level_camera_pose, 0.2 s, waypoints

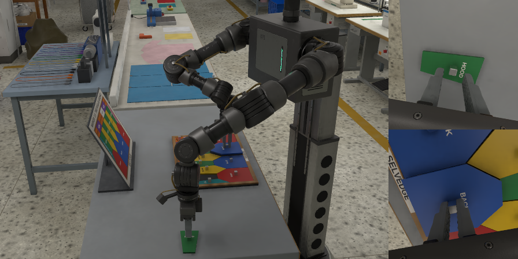R 132 913 1787, 0 100 0, -100 0 -9, 12. L -35 904 1167, 0 100 0, 0 0 100, 31. Base. Camera 955, -1 42 91, 100 2 0
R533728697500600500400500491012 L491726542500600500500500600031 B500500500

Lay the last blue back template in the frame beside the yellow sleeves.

R533728697500600500400500491000
